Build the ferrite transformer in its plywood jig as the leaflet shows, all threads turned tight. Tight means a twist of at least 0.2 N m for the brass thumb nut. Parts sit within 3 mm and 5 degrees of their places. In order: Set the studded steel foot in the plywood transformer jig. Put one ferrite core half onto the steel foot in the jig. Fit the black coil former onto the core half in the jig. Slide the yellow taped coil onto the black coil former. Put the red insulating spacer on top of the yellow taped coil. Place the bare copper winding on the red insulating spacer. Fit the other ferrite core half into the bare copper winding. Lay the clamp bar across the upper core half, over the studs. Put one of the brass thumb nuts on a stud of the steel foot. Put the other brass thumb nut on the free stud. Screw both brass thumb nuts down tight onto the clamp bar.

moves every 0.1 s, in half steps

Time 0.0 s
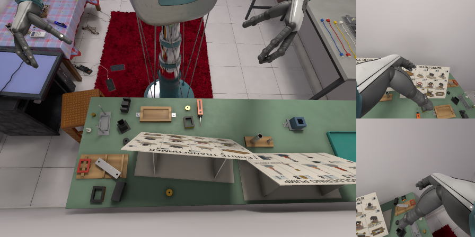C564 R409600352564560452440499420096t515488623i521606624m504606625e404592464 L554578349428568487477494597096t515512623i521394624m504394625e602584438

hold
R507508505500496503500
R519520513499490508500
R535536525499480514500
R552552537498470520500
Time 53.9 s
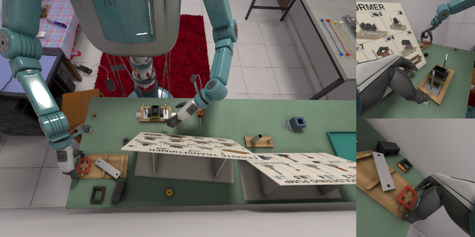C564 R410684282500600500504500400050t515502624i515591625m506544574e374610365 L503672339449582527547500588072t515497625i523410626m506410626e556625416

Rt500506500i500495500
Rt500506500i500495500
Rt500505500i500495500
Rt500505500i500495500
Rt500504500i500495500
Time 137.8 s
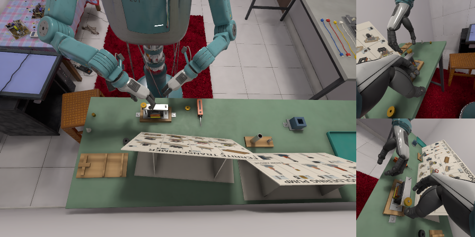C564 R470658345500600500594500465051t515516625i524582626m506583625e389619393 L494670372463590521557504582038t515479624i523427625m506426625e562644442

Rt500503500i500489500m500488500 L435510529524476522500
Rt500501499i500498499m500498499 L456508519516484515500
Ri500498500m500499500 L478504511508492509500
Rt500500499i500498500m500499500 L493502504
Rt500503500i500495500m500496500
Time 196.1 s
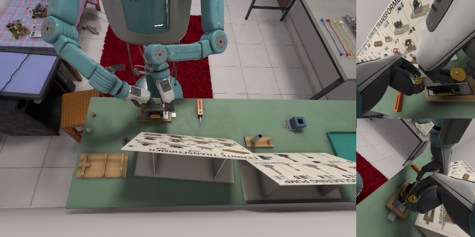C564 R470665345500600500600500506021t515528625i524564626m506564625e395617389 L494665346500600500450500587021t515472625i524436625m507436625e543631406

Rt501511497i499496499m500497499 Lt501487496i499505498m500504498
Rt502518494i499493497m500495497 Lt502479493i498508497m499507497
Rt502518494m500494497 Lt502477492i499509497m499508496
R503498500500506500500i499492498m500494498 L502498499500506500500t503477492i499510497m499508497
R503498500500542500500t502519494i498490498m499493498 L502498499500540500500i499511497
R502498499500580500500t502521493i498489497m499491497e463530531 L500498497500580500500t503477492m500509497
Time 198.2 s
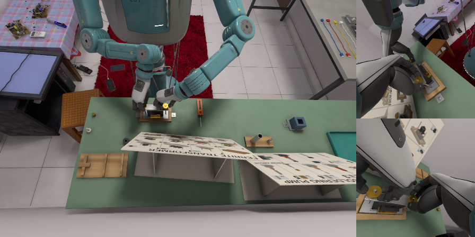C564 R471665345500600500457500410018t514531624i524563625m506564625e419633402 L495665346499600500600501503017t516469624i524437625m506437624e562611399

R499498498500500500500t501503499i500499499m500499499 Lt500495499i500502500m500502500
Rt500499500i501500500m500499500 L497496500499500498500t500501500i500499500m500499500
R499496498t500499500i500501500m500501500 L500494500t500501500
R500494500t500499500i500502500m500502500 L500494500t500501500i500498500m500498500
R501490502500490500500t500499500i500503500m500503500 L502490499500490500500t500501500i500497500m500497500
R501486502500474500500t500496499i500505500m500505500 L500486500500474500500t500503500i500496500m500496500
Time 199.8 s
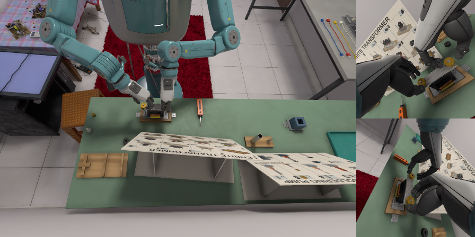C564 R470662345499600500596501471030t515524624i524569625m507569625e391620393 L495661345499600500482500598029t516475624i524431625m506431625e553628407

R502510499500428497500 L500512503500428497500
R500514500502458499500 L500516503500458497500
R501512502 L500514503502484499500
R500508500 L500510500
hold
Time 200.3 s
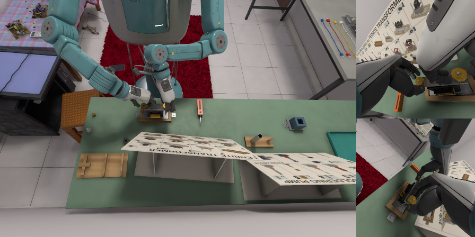C564 R471664345500600501600500506030t515524624i524569625m507569625e396617389 L495664346500600500450500586029t516475624i524431625m506431625e543631406

R500502500498500501500 L500502500500500500500
hold
Lt500498500i500501500m500501500
Rt500504500i500496500m500496500 Lt500495500i500505500m500505500
Lt500495500
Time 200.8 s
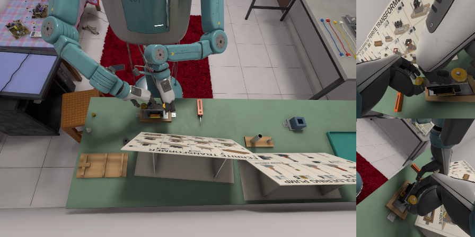C564 R471665345500600500600500506029t515525624i524569625m507569625e396617389 L495665346500600500450500586026t516474625i524433625m506432626e543631406

Rm500496500 Lt499500500i500505500m500505500
Rt500504500i499496500m500496500 Lt500495499i499501500m500501499
Rt500504499i499499500m500498499 Lt501486496i499504498m500504497
Rt501517495i499493498m499493497 Lt502478493i499507497m500507496
Rt503528490i498489496m499489495 Lt502478493i499508497m500507497
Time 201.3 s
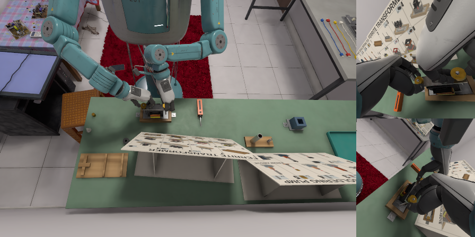C564 R470665345499600500600501506018t515530624i523563625m506563624e395617389 L494665346500600500450500586017t515469624i524437625m506438624e543631406

Rt503527489i498488496m499489495 Lt503477492i499510497m500508497
R502498499500530500500t503527489i498487496m499487495 L500498497500530500500
R502500499500570500500t502526490e464526526 L500498497500570500500t503477492i498511497m500509497e570482506
R503500500499596498500t501522492i499489497m500489496 L499498498500596500500t503478492
R501500502499604498500t501521493i499490497 L500500500500604500500t503479493
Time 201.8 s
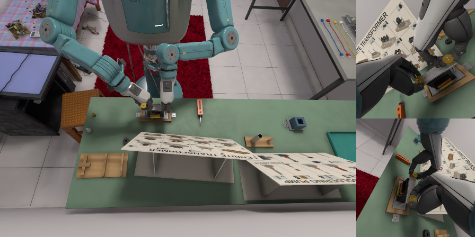C564 R470665345499600500590501456016t515531624i524562625m506563624e390621394 L495665346501600501498499600017t515469624i523437625m507438624e554628407

R502500499499606498500t502518494i499493498m500491497 L499500498498608501500t502482494i499509497m499507497
R500500497500610500500t502515495i499494498m500493497 L497500500500612503500t501483495m499505498
R500500497500610500500t502513496i499496499m500494498 L498500501501612502500t501485496i499507498e549440487
R500500497499606498500t502512497 L500500500501604502500t501486496m500504499
R500500497500600500500i499497499m500495498 L500500500501596502500t501487496
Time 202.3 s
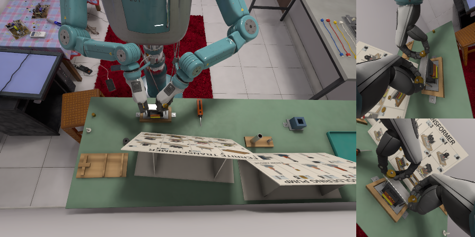C564 R470665345501600500515500401017t514530624i524561625m506562625e399631400 L495665346501600500581499558017t516469624i523436625m506438624e569615406

R499500498498596501500 L500500500501594502500t501488496i499507498
R499500498500596503500 L499498498500596503500m500504498
R500500500500576503500t503512496 L497498500500576503500i499506498
R500500500500538503500 L498498501500540503500i499507498
Lt500486496i499508498m500505499
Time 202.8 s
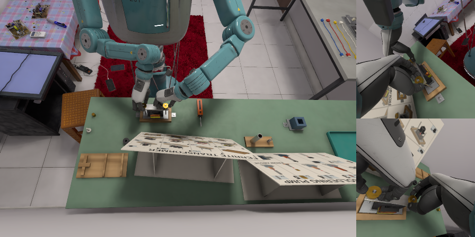C564 R470665345500600499457500410017t514530624i524562625m506563625e418633402 L495665346499600500600501502018t516469624i523436625m506438624e562611399

Rt503514496i499496499m500494498 L498498501t500484495m500505498
Rt503516495i499495498m500493497 Li499509497
Rt502508498i499497499m500496499 Lt501492498i499504499m500503499
R499498498t500499500i501500500m499500500 L498496501t501500500i500499500m500499500
R500496500i500501500m500501500 L500496500499500498500t501501500
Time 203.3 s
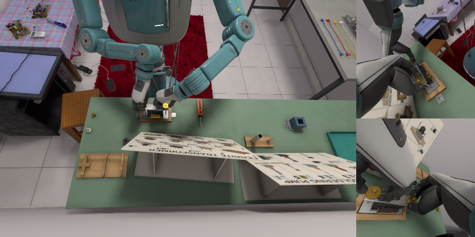C564 R470665345500600499457499410019t514528624i524562625m506563625e418633402 L494664346499600500600501502020t516471624i523436625m506437625e562611399

R500494500t500499500i500502500m500502500 L500494500t500501500i500498500m500498500
R501490502502494499500t500499500i500503500m500503500 L501490502500492500500t500501500i500498500m500498500
R500486500502480499500t500498500i500503500m500503500 L501486502500480500500t500502500i500497500m500497500
R500488500500456500500i500503500m500503500 L502488499500456500500t500503500m500497500e533492514
R500494500500428500500t501498500i500503500m500503500 L500494500502428499500t500503500i500498500m500497500e536508527
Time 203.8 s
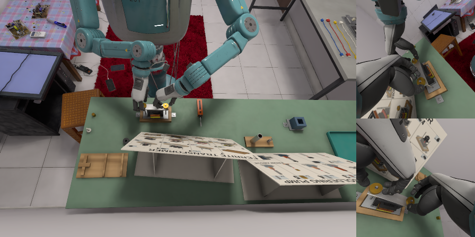C564 R471662345500600500478500402026t514526624i524566625m506567625e414633401 L495662346500600500597500525026t515474624i523432625m506433624e566610400

R500498500500410500500i500503500 L498498501500410500500m500497501e527532538
R498498501500402500500 L498498501500402500500i500499500
R498500501500400500500i500502501 L500498500500400500500
R500500500502396499500t500499501 L499500498498396501500m501499500
R500500500502390499500 L499500498498390501500
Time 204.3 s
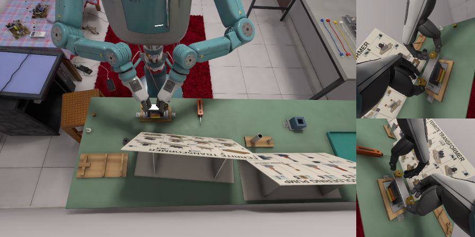C564 R471662345499600500564500423030t515525624i524570626m506569625e394628399 L494662346500600500541500591029t515475624i523431625m506431625e567619407

R499500498502386499500 L502500499500386500500
R499500498502388499500 L502500499499386498500
R500502497502398499500e514452461 L500504500499396498500
R502508499502420496500 L498510501500418497500
R502512499502446499500 L500516500502446499500
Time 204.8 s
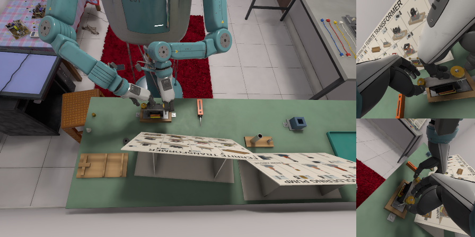C564 R470663345500600500600500499030t515524625i524570626m506569625e393617390 L494662346499600500456500590030t515475624i523431625m507430625e547629405

R501514502500474500500 L501516502502474499500
R500510500500492500500 L501512502
hold
hold
hold
Rt500506500i500495500m500496501 Lt500496500i500504500m500505500
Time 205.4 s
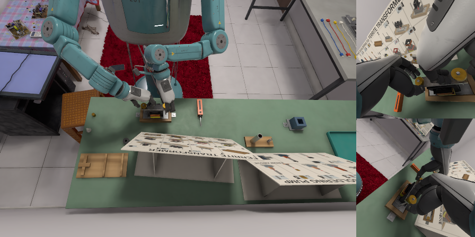C564 R471665345500600500600500506030t515524625i524569626m506569625e395617389 L495664346500600500450500586029t515475624i523431625m507431625e544630405

Rt500507500i500494500 Lt500495500
Ri500494500m500495500 Li500505500m500505500
Rt501506498i500498499m500498498 Lt500498500i500501500m500501500
Rt501509497i499498499m500497498 Lt501489497i500504499m499504498
Rm500499499 Lt501481493i499507497m499507496
R503500500500516500500t501511497i499496499m500497499 L500500500500514500500t502479493i499508497m499508496
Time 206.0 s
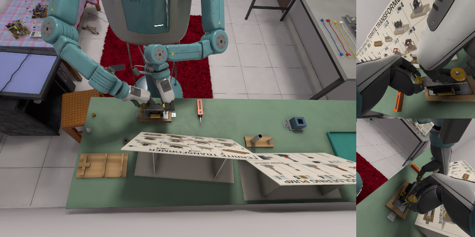C564 R470665345500600500600500506019t515530624i524564625m506564624e395617389 L494665346500600500450500587019t516471624i524437625m506437624e544630405

R503500500500554500500t502517494i499492497m500494497 L500500497500554500500t502479492i499509497m500508497
R503500500500588500500t503521493i499491497m500492497e463530531 L502500499500588500500t502477491i499510496m500510496
R501500502500602500500t503521493i499490497m500491497 L502498499500602500500t502476491i498510497
R503498500499604498500t504522492 L500498500500604500500i498511497m500511496
R502500499499608498500 L499500498500610503500e575450502
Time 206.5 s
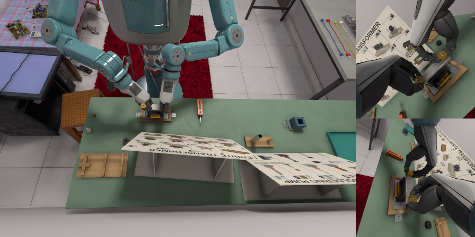C564 R470665345499600501579501439016t513531624i524562625m506563624e390624396 L495665346501600501519499598016t516469623i524437624m506438624e561625408

R503498497499612498500t504520493 L500500500501614502500t501478492m500510497
R502498496497610500500t504519494i498492498 L500500500501608502500t501480493i499509497m500509497e538440480
R502498496497604500500t504517494i498493498m499493497 L500500500500600503500t501482494i498508497m500508497
R500498497498598501500t504516495i499495498 L502500499500596503500t502484495i498507498m500507497
R500498497498596501500t504514496i499496499m500495498 L500500497501594502500t502485495i499506498
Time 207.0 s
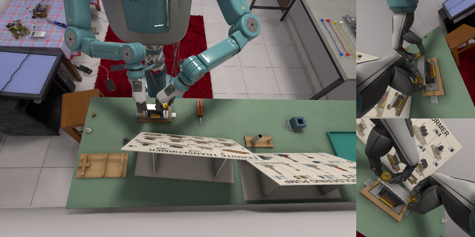C564 R471665345500600501497501400016t514531624i524562625m506562624e406633401 L495665346501600500591499542017t515469624i523437625m507437625e569612403

R500498497498588501500m500496499 L499498498501586502500t502486496m499507497
R500498497498556501500 L497498500500554503500t501486496i499507498
Rt503513496 Lt500485496
R499498498t503512497 L498498501500504500500t500483495i498508498m500507498
Ri499496499
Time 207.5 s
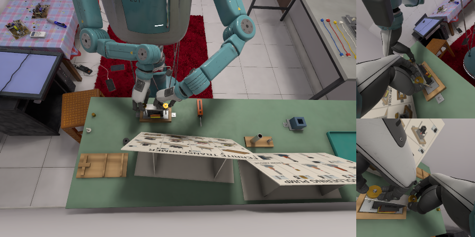C564 R471665345500600500457500410017t514531624i524562625m506563625e419633402 L495665346499600500600501502017t516469624i524437625m506438624e562611399

hold
Rt502508498i499497499m500497499 Lt500488496i499506498m500505498
Rt501502500i500499500m500499500 Lt500497499i500502499m500501499
R499496498t500499500i500501500m500501500 L500496500t500501500i500499500m500499500
R499494498t500499500i500502500m500502500 L500496500499500498500t500501500i500498500m500498500
R500492500500498500500t500499500i500502500m500502500 L500494500499496498500t500501500i500498500m500498500
R500488500500486500500t500499499i500503500m500503500 L500488500500486500500t500502500i500497500m500498500
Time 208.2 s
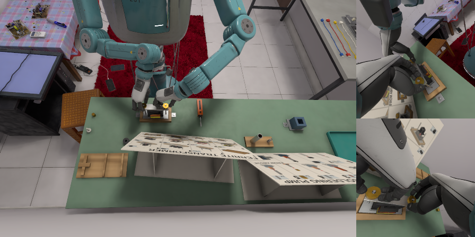C564 R471664345500600500458500409022t514528625i524564625m506565625e419633402 L494664346500600500600500503022t516472624i523435625m506435625e563610399

R500486500500468500500t500497499i500504500m500503500 L500486500500468500500t500503500i500497500m500497500
R500492500500440500500e438496492 L502492499500440500500t500503500m500497500
R500496500500416500500t501497500i500503500m500502500e416492490 L501498502500416500500i500498500e531526537
R498498501502404499500 L500498503500404500500m500498500
R498500501502400499500m501501500 L500498500500400500500e502542530
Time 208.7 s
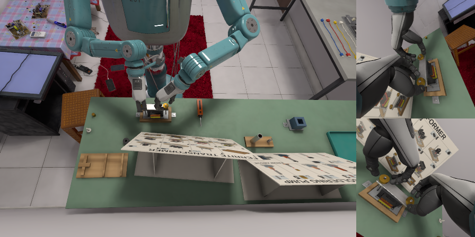C564 R471662345499600500514500401029t514525624i524569625m506568625e403631400 L495662346501600500582499557028t516475624i523432625m506432625e569614405

R500500500502398499500 L499498498500398500500
R500500500502392499500 L499502498500392500500
R499500498502388499500 L499500498498386501500i500499500
R499500498500388497500m500501500 L500500500498388501500
R499500498500394497500 L500502500499392498500
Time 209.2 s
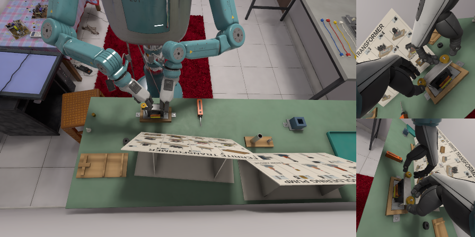C564 R470662345499600500590501456030t515524624i524569625m507569625e390621394 L494661346499600500499500600029t516475624i523431625m506431625e558626407

R502504499500412497500e524462466 L500508500500410497500e416522485
R502510499502434499500 L498514501500432497500e434512488
R502514499502462499500 L500516503502462499500
R501512502500484500500 L500514503502486499500
R500508500 L500508500
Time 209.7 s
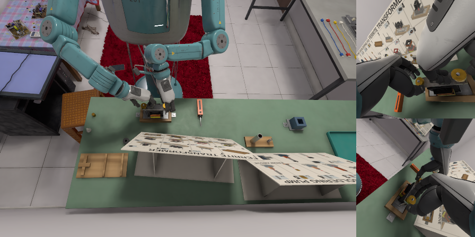C564 R471664345500600500600500506030t515524624i524569625m507570625e395616389 L495664346499600500450500586030t516475624i523431625m506431625e544630405

L500504500
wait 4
R501500502
hold
hold
hold
Rt500503500i500496500m500496500 Lt499496500i500503500m501503500
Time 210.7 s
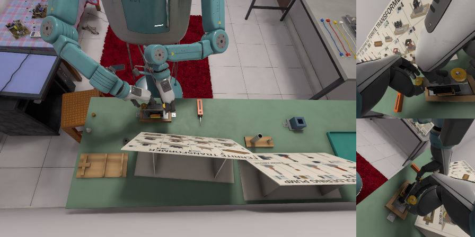C564 R471665345500600500600500506030t515524624i524569625m507569625e395616389 L495665346500600500450500587029t516475624i523431625m506431625e544630405

Rt500504500 Li500504500m501504500
Ri500496500m500496500 Lt500496500m500504500
Rt500500501i500495500m500496500 Lt500501500i500504500m500504500
Rt500499500i500498500m500498500 Li500504500m500504500
Rt501507498i500498499m500498499
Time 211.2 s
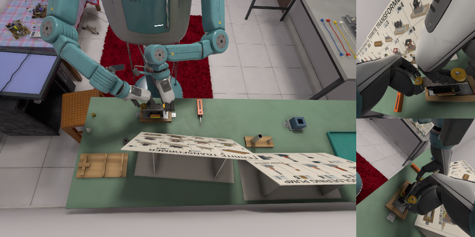C564 R471665345500600500600500506022t515526624i524563625m507564625e395616389 L495665346500600500450500587022t515473624i523437625m507437625e544630405

Rt502522494i499491497m499491497 Lt501491498m500502499
Rt504533488i498485495m499486494 Lt502477493i499507497m499508496
Rt504536485i497483494m499484493 Lt504467487i498514495m499513494
Rt504533486 Lm499514493
R503500500502514499500t503530488i497485495m500486494 L502500499500512500500t503471488i498514495m499514494
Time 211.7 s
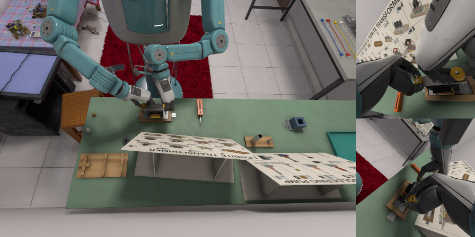C564 R470665345500600500600500505016t515530624i524561625m506561624e395616389 L494665346500600500451500587015t515469624i524438625m506439624e544630405

R502500499500546500500t502526490i498488496m500489496 L500498497500546500500t503473489i498513495m499512494
R500500500500576500500t502523492i498490497m500491497 L500498497500576500500t502475491i498511496m500511496
R500500500500588500500t503518494i498493497m499493497 L502498499500588500500t501478492i498510496m501509496
R502500499500590500500t504514496i499495498m499494497 L500498500500590500500t501480493i498509497m501508497e579466509
R500500497500590500500t504511497i499496499m500495498 L499498498498590501500t500482494i499508497m500507497
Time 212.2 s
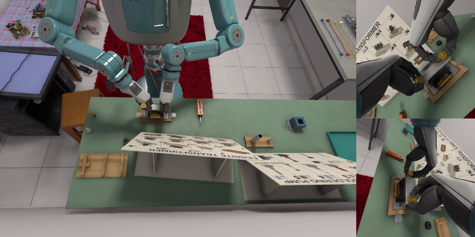C564 R471665345499600500580501440017t513530624i524561625m506562625e389621394 L494665346501600500517500599016t516469624i523438625m506439624e559625407

R500500497499590498500t504510497m500495498 L499498498500592503500t500484495i499507498
R500500497499590498500t504512497m500494498 L500498500501592502500t500484495m500507497
R502500499500578500500t504513496i499494498 L499498498500578503500
R500498500500544500500t504515496 L499498498500542503500
Lt499482494i499508497
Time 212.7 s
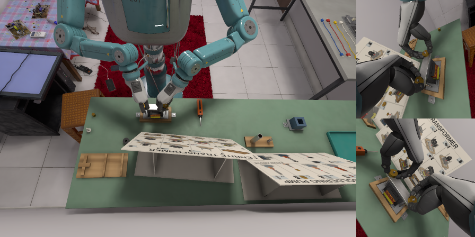C564 R471665345500600500533500405017t514530624i524561625m506562625e396629399 L495665346500600500569500572017t517470624i524438625m506439624e569617407

Rm500493497 L499498498500502500500
Lt498481494i499509497m500508497
hold
Rt502509498i499496499m500496498 Lt499488496i499505498m500505498
Rt500502500i500499500m500499500 L498496501t500498500i500501500m500501500
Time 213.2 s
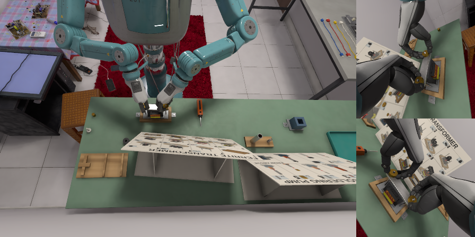C564 R471665345500600500532500405017t514529624i524561625m507563625e397629399 L495665346500600500570500572017t517470624i524438624m507439625e569616407

R500496500t500499500i500501500m500501500 Lt500501500i500499500m500499500
Rt500499500i500502500m500502500 L500494500t500501500i500498500m500498500
R500492500500496500500t500499500i500502500m500502500 L500492500500496500500t500501500i500498500m500498500
R501488502500484500500t500498500i500503500m500503500 L500488500500482500500t500502499i500497500m500498499
R500486500500466500500t501496500i500505500m500504500 L501488502500466500500t500503499m500497499
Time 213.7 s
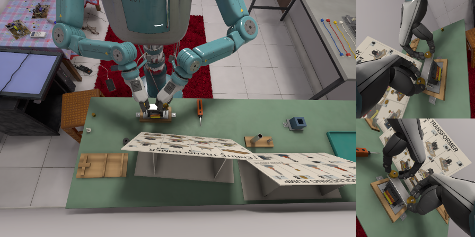C564 R471663345500600500540500408023t513527624i524564625m507566625e396628398 L494662346500600500563500577023t517473624i524435625m507436624e569616407

R499492498500446500500t501497500i500505500m500504500 L501494502500446500500t499503500i500498500m500496500
R499500498500434500500 L500500500500434500500i500498501m500496501
R498508501500438500500t501500500 L500508500500436500500t499501501i500498501
R500512500502452499500 L500514500500452500500e472520498
R500514500502474499500 L500514500500474500500t499500500i499499500m500499500
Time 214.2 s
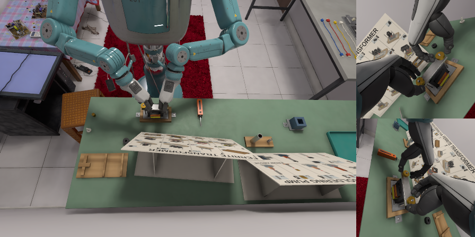C564 R471663345500600500577500436029t515524624i524569625m507569625e389623395 L494663346499600500522500598029t516476624i524432626m507432625e563623407

R500512500 L500510500
hold
R500502500 L500502500
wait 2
Rt500505500i500496500m500495500 Lt500496500i500505500m500504500
Rt500511500i500490500m500490500 Lt500490500i500510500m500510500
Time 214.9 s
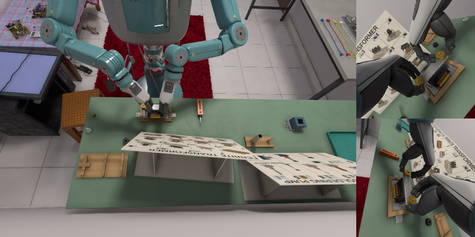C564 R471665345500600500579500439028t515525624i524568625m507568625e389623395 L495665346499600500518500598028t515475624i523432626m507432625e562623408

Lt500488500i500511500m500512500
Rt501507498i499498499m499499499 Lt500494498i500503499m500502499
Rt503521492i498495497m499494495 L500502500t502480492i499507496m499506495
Rt504534484i497488494m499487492 Lt504466484i497514493m499512492
R502500499500514500500t505536482i497485494m499485492 L500500500500514500500t504464482i497517492m499516492
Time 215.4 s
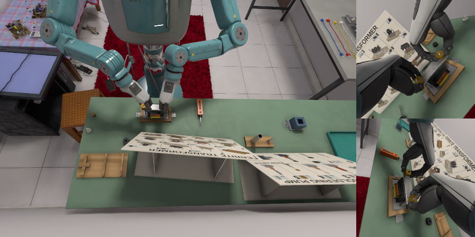C564 R470665345500600500579500439015t515532624i524562624m506563624e389623395 L495665346500600500518500598016t516468623i524437625m506437624e562623408

R502498499500548500500t505536482i497482493m499482492 L499498498500550500500t504464483i497520492m499517492
R503498497499564498500 L499498498500566500500
R502498496497544500500 L499496498498542501500
hold
R500498497500504500500 L497498500500502500500
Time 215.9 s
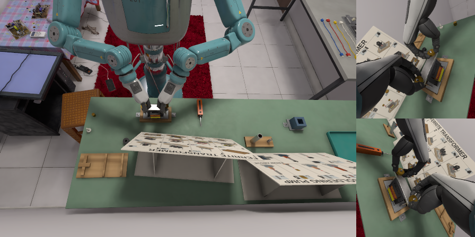C564 R471665345500600500555500416014t514533624i524561624m505563624e392627398 L495665346500600500550500587015t518468624i525437625m506438624e567619408

hold
R500498497500514500500 L497498503500516500500
R502498499500550500500 L497500503502550499500t501465482m500515493
R500498497499566498500 L498498501500566500500
R500498497497544500500 L497496500500542503500
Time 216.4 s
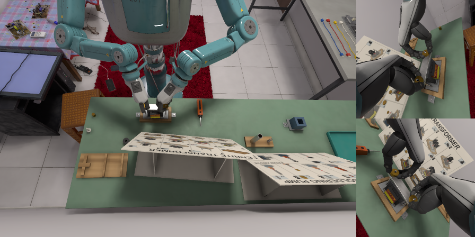C564 R471665345500600501530500405014t513532624i524561624m505562624e397630399 L495665346501600500572499570015t518468624i525437625m506438624e569615406

L497498500
R500498497500504500500 L496498501500504500500
hold
hold
R499498496500532500500 L498498501502530499500t500465482
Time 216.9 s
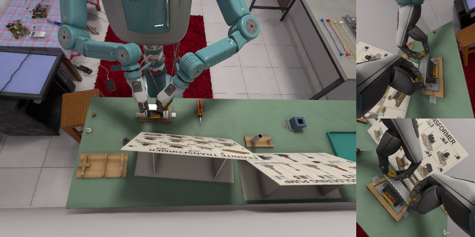C564 R471665345500600500523500403014t512532624i524561624m505563624e399631400 L495665346500600500576500565015t518468624i525437625m507439624e570615406

R499498496500558500500 L498498501500556500500
R499498496498546501500 L497498500501546502500
R499498498498520501500
Rt510537482 Lt498465483m499515493
R497498497
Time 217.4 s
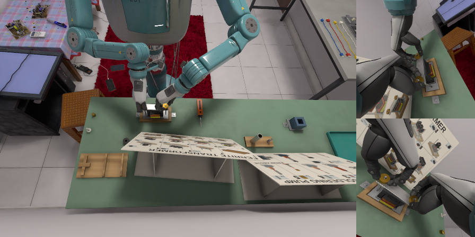C564 R471665345500600500496500400014t511532623i524560624m505563625e407632401 L495665345500600500591500542015t519468624i525437625m507439624e568612403

Rt508528489i498488496m500486494 Lt498472488i497516494m499511495
R497496497t503510497i499496499m500495498 L498496501t499490497i499505498m500504498
Rt500499500i500501500m500501500 Lt500501500i500499500m501499500
Ri500501500 L498496501t500501500i500499500m501498500
R499496498t500499500i500502500m500502500 Lt500501500i500498500m500498500
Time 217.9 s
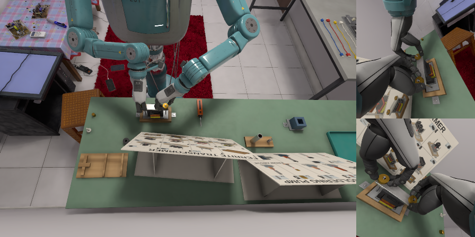C564 R471665345500600500496500400019t511529624i524562625m505564625e407632400 L494664346500600500591500542020t519471624i525436625m507437624e568612403

R499494498t500499500i500502500m500503500 L501496502t500501499i500497500m500498500
R500494500500498500500t501495499i499506500m500506500e495494494 L501496502500498500500t499505499i500495500m500495500
R500490500500486500500t503494500i499507500m500504500e482492492 L502492499500488500500t497505500m500495501
R500486500500470500500t504496500i500505500m501502500e471490493 L502488499500472500500i499498501
R498488501500446500500t503499501e452486493 L500490500499446498500t497501501
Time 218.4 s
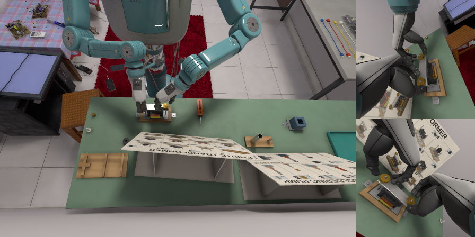C564 R471662345500600500511500401031t514523624i524569625m506569625e404631399 L495662345500600500584500554031t517476624i524431626m507431625e569612404

R500494500500424500500i500500501e437478491 L500494503499424498500i499500500
R500500500502414499500 L498500501500412500500
R500502500502414499500 L499500498500412500500
R500506500500426497500 L500506497498426501500
R500512500500442497500 L500512500498442501500
